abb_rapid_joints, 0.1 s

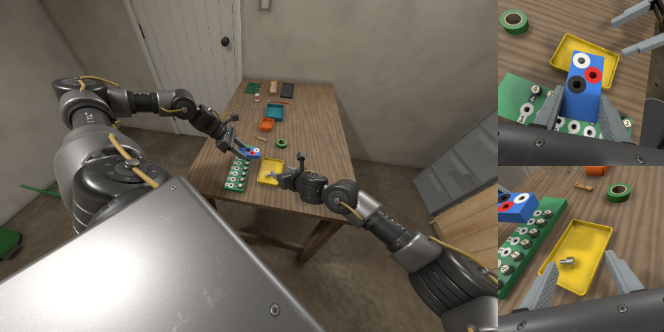R joints 63 -9 -87 78 -27 -32 -103, 510 281 79, 36 74 -57, 90 -43 0, 64. L joints 58 90 -73 114 -37 11 -112, 452 443 118, 46 -49 -74, -74 -68 0, 45. Torso joints 677. Camera 105 57 611, 47 47 -75, 71 -70 0
T_ROB_R: MoveAbsJ [63.4,-8.5,-87.3,78.0,-26.6,-32.2,-102.9], vmax, fine, tool0;
T_ROB_R: g_MoveTo 63.9;
T_ROB_L: MoveAbsJ [57.5,90.0,-73.4,114.4,-36.6,10.7,-112.4], vmax, fine, tool0;
T_ROB_L: g_MoveTo 44.6;
Set_torso [676.7];

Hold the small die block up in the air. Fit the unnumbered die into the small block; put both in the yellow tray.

T_ROB_R: MoveAbsJ [67.1,-1.7,-85.2,80.9,-32.2,-19.6,-104.9], vmax, fine, tool0;
T_ROB_L: MoveAbsJ [60.9,81.9,-69.9,112.4,-45.3,11.6,-114.4], vmax, fine, tool0;
T_ROB_L: g_MoveTo 34.7;
